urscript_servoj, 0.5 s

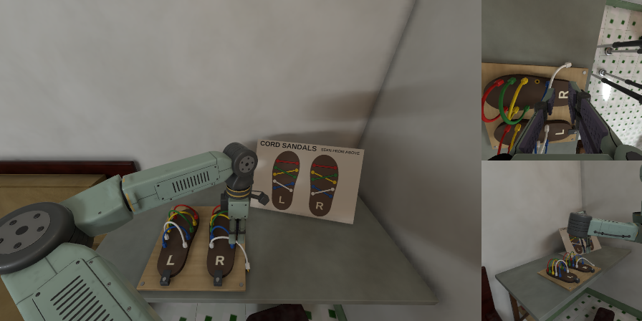R joints -69 102 80 124 68 98 26, 577 43 132, -15 3 -99, -98 -14 15, 23. Torso joints 619. Base. Camera 245 6 609, 84 6 -54, 7 -100 0
servoj([-1.2014, 1.7794, 1.3998, 2.1589, 1.1920, 1.7039, 0.4488])
rq_move(206)
set_torso([0.619])
set_base([0.000, 0.000, 0.0000])

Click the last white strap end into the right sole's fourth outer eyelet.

servoj([-1.0482, 1.8102, 1.4676, 2.1180, 1.1703, 1.7426, 1.0775])
